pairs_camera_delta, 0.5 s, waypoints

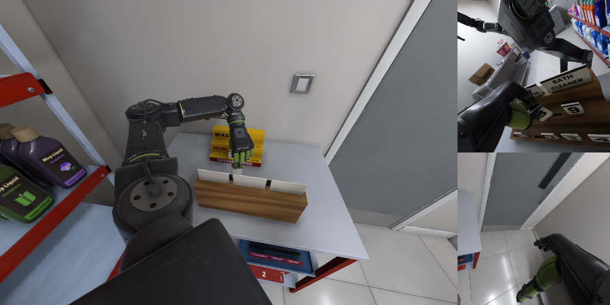R 447 103 3, 0 75 66, 84 -36 41, 96, tips 15 -12 123, 21 106 124, 4 106 125, -13 107 122, -28 104 102. L 32 45 569, 4 86 50, -21 -48 85, 0, tips 16 -38 124, 23 -54 125, 7 -53 125, -9 -40 59, -21 -40 53. Base. Head 57 41. Camera 579, 0 -75 -66

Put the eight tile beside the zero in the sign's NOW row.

R: position x=+0 y=+0 z=+0 rotation rx=+0.1 ry=+0.0 rz=+0.0 | L: position x=+35 y=-38 z=+43 rotation rx=+1.1 ry=-42.2 rz=-36.4 grip=+1 thumb thumb_x=+0 thumb_y=-9 thumb_z=-3 index index_x=-1 index_y=+4 index_z=-1 middle middle_x=-1 middle_y=+4 middle_z=-2 ring ring_x=-1 ring_y=-2 ring_z=-2 little little_x=+0 little_y=-1 little_z=-2 | base forward=+0 left=+0 turn_left=+0.0 | head pan=-0.1 tilt=+0.0
